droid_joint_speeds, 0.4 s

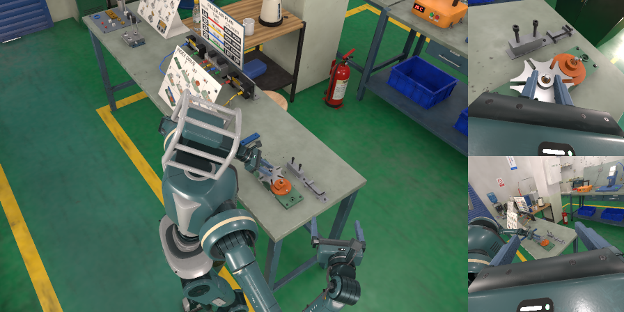R joints 17 62 48 110 -46 88 -21, 315 -352 495, 44 89 -13, 89 -45 -1, 110. L joints -11 60 -20 127 -149 32 19, 416 218 56, 70 -43 -57, -52 -85 0, 31. Torso joints 448. Base. Camera -195 -826 1467, 26 62 -74, 93 -37 1

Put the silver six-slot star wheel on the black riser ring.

[0.00, 0.00, 0.00, 0.00, 0.00, 0.00, 0.00, 0.00, 0.03, 0.00, -0.02, 0.00, 0.02, 0.03, -0.01, 0.58, 0.000, 0.000, 0.000, 0.000]
